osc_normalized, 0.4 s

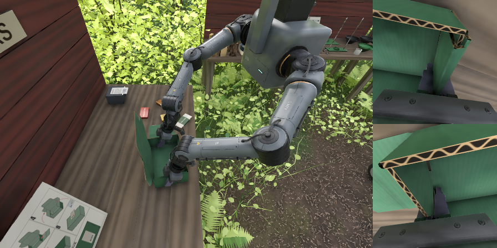R 593 58 20, 37 -1 -93, 3 100 0, 8. L 593 302 31, 34 0 -94, 2 100 0, 13. Base. Camera 626 721 855, -19 -67 -72, -97 25 2

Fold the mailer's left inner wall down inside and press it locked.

[0.031, 0.012, 0.081, 0.000, -0.004, 0.000, 1.00, 0.000, 0.000, 0.000, 0.000, 0.000, 0.000, 1.00, 0.000, 0.000, 0.000]
